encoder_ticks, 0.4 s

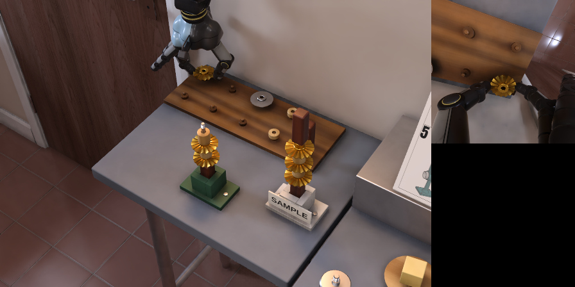R joints 4 80 6 81 -15 14 -100, 780 8 901, 10 3 -99, -35 94 0, 47, tips 0 -36 176, 30 119 162, 0 34 178, -30 115 165. Torso joints 913. Camera -74 -903 1952, 48 50 -73, 68 -73 -6
2098,2961,2116,2966,1881,2208,912,47,0,-36,176,30,119,162,0,34,178,-30,115,165,913

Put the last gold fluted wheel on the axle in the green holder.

2142,2881,2121,3066,1863,2191,896,33,0,-29,174,30,107,170,0,22,175,-30,108,170,913
